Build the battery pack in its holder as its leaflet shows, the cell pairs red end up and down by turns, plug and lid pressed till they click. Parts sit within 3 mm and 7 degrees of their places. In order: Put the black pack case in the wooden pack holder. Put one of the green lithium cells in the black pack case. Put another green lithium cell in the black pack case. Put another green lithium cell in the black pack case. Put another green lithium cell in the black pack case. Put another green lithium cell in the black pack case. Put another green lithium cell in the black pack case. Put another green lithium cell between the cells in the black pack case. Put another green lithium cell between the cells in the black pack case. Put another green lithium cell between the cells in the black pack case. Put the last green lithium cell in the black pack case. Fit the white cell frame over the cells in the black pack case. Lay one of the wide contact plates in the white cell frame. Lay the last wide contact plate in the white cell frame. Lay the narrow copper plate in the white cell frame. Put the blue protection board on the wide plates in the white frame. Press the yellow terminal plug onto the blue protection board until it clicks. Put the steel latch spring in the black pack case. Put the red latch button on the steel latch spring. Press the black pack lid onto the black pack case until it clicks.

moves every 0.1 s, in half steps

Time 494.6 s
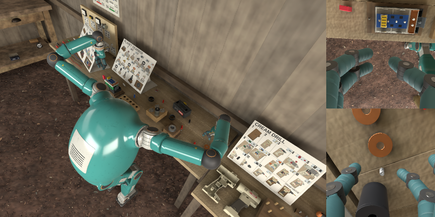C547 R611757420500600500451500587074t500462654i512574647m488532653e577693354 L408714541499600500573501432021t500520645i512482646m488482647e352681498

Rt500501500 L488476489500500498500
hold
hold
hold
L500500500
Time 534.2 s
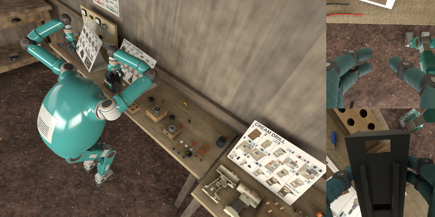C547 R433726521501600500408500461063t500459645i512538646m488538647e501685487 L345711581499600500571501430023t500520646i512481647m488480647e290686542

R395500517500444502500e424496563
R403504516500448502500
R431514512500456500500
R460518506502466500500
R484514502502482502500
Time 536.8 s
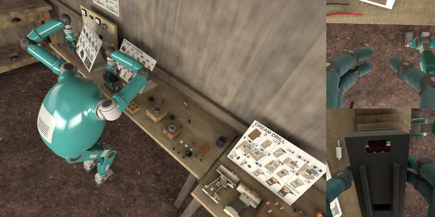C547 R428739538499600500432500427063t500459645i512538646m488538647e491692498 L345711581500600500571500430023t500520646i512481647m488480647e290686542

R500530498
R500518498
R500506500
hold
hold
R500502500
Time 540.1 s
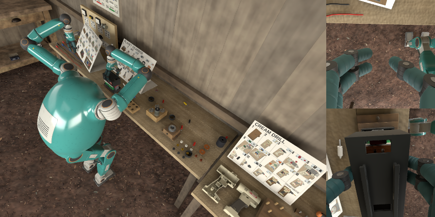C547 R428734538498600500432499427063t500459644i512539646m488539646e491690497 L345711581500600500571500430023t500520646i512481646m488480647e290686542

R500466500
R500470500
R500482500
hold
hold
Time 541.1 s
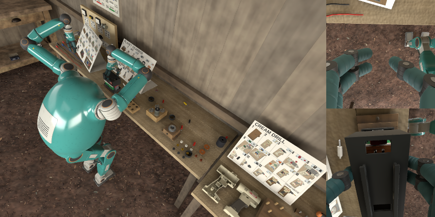C547 R428736538498600500432498427063t500459644i512539646m488539646e491691497 L345711581500600500571500430023t500520646i512481647m488480647e290686542

R500536498e506518501
R500534500e506520501
R500530500e502514502
R500520500
hold
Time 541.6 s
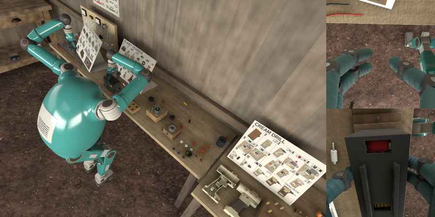C547 R428744538498600499432498427063t500459644i512539646m488539646e492695498 L345711581500600500571500430023t500520646i512481647m488480647e290686542

hold
hold
R500504500
R500508500
R500510500
R500512500
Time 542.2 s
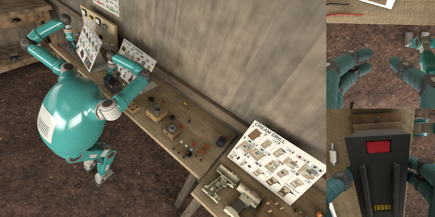C547 R428745538498600500432498427063t500459644i512539646m488539646e492696498 L345711581500600500571500430023t500520646i512481647m488480647e290686542

R500512500
R500512498
R500514498
R500518498
hold
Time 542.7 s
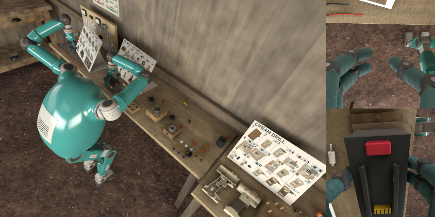C547 R428747538497600500432499427063t500458644i512538646m488538646e492697498 L345711581500600500571500430023t500520646i512481647m488480647e290686542

hold
Ri500478496m500478496
hold
R500516498
R500518498
R500520498
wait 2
R500514498
R500506498
R500498500
R500492498
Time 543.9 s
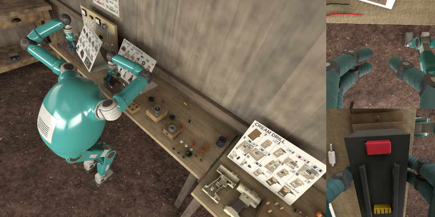C547 R428747538498600500432498427063t500458644i512538646m488538646e492697498 L345711581500600500571500430023t500520646i512481647m488480647e290686542

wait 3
R502498500
R502502500
R500502500
hold
R502502500
hold
Rt500521497i500483498m500483498
Rt500507500i500494500m500494500
Rt500499500i500501500m500501500
Rt500498500i500502500m500502500
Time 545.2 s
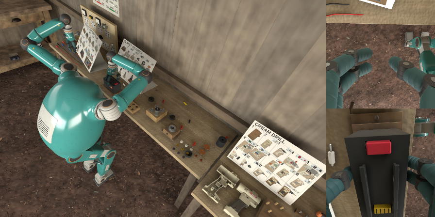C547 R428747538498600500432498427066t500457645i512540646m488540647e492697498 L345711581500600500571500430023t500520646i512481647m488480647e290686542

Rt500497500i500503500m500503500
Rt500496500i500503500m500504500
Rt500493500i500508500m500508500
Rt500495501
hold
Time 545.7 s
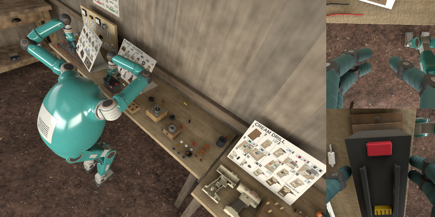C547 R428747538498600500432498427081t500450645i512548647m488548647e492697498 L345711581500600500571500430023t500520646i512481647m488480647e290686542

hold
R498496500
R500480500
R502460498
R509450489
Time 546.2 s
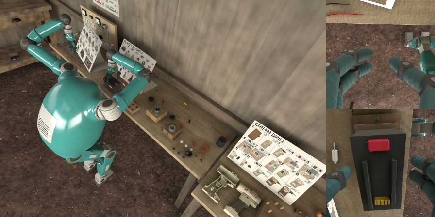C547 R428741538497600500432498427082t500450646i512549646m488549647e492695498 L345711581500600500571500430023t500520646i512481647m488480647e290686542

R517452477
R525460464e526474472
R532466457e532478467
R534468455e532480465
R532470455
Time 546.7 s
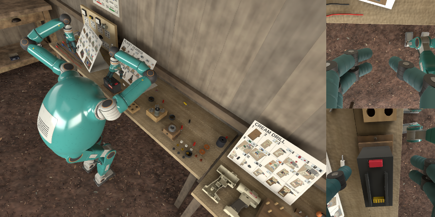C547 R436731527498600500432498427082t500450646i512549646m488549647e499688490 L345711581500600500571500430023t500520646i512481647m488480647e290686542

R532470457
R532470457
R532470455
R532468455
R534468457e526476452
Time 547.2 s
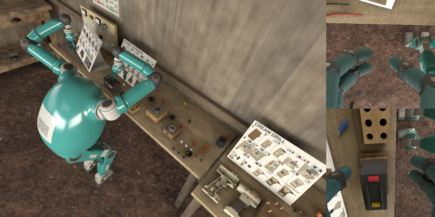C547 R445722515497600500432498427082t500450646i512549646m488549647e508685479 L345711581500600500571500430023t500520646i512481647m488480647e290686542

R532470457e522462442
R527476464e515468451
R520482473
R512490486
R503496495
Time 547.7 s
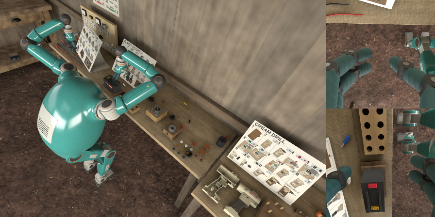C547 R451717507497600500432498427082t500450646i512549646m488549647e513679468 L345711581500600500571500430023t500520646i512481647m488480647e290686542

hold
hold
hold
hold
hold
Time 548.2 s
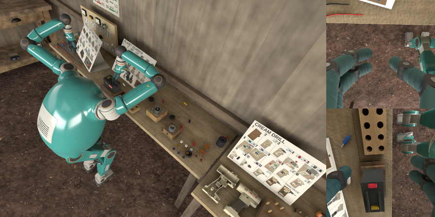C547 R451717507498600500432498427082t500450646i512549646m488549647e513679468 L345711581500600500571500430023t500520646i512481647m488480647e290686542

hold
hold
hold
hold
hold
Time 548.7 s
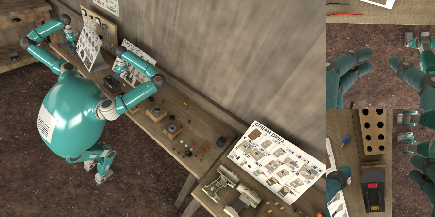C547 R451717507498600500432498427082t500450646i512549646m488549647e513679468 L345711581500600500571500430023t500520646i512481646m488480647e290686542

done
